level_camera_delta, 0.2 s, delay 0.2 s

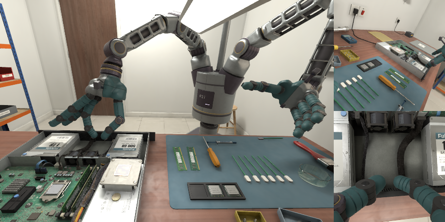R -259 308 534, -13 91 -40, -99 -14 0, 14, tips 0 -22 232, 37 160 210, 0 20 235, -37 160 210. L 402 153 521, -83 7 -55, -54 -38 75, 202, tips 0 120 232, 37 -117 234, 0 -117 234, -37 -117 234. Camera 358, 1 36 93, 100 -4 0

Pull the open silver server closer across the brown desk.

R515501554506499500502t500499500i500505495m500500500r500505495 L500498502
